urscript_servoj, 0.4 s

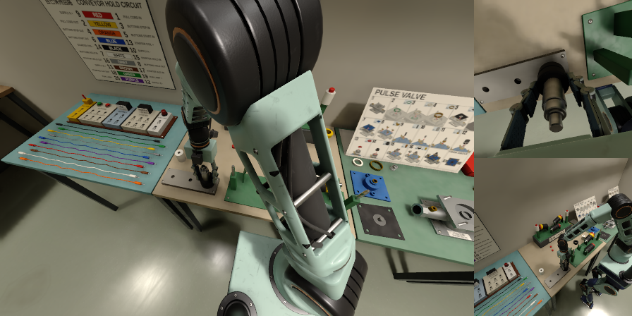R joints -62 30 -15 111 18 47 35, 287 344 81, -14 0 -99, 0 -100 0, 57. Torso joints 380. Base. Camera -8 150 657, 58 13 -80, 21 -98 0
servoj([-1.0749, 0.5175, -0.2634, 1.9370, 0.3172, 0.8284, 0.6045])
rq_move(150)
set_torso([0.380])
set_base([0.000, 0.000, 0.0000])

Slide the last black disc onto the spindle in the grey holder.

servoj([-1.0745, 0.5176, -0.2629, 1.9392, 0.3182, 0.8254, 0.6033])
rq_move(118)
